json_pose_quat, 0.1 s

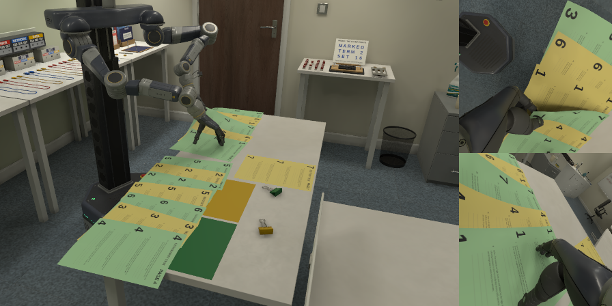R 640 46 781, -1 -14 -99, 51 85 -13, 96, tips 15 -12 123, 21 106 124, 4 106 125, -13 107 122, -28 104 102. L 439 223 833, 91 -3 -41, 41 -1 91, 0, tips 16 -38 126, 18 -51 126, 6 -44 65, -9 -40 58, -21 -41 52. Base. Camera 1689 -1033 1490, -58 68 -45, 75 66 3
{"right": {"position": [0.640, 0.046, 0.781], "rotation": [0.015, 0.263, 0.962, -0.070], "gripper": 0.096, "thumb": [0.015, -0.012, 0.123], "index": [0.021, 0.106, 0.124], "middle": [0.004, 0.106, 0.125], "ring": [-0.013, 0.107, 0.122], "little": [-0.028, 0.104, 0.102]}, "left": {"position": [0.439, 0.223, 0.833], "rotation": [0.388, 0.603, 0.585, 0.378], "gripper": 0.000, "thumb": [0.016, -0.038, 0.126], "index": [0.018, -0.051, 0.126], "middle": [0.006, -0.044, 0.065], "ring": [-0.009, -0.040, 0.058], "little": [-0.021, -0.041, 0.052]}, "base": [0.000, 0.000, 0.000]}

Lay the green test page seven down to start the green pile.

{"right": {"position": [0.640, 0.045, 0.780], "rotation": [0.014, 0.264, 0.962, -0.074], "middle": [0.003, 0.106, 0.126]}, "left": {"position": [0.442, 0.237, 0.879], "rotation": [0.406, 0.599, 0.572, 0.387], "thumb": [0.016, -0.052, 0.121], "index": [0.019, -0.039, 0.121], "middle": [0.006, -0.045, 0.063], "ring": [-0.010, -0.041, 0.057]}}
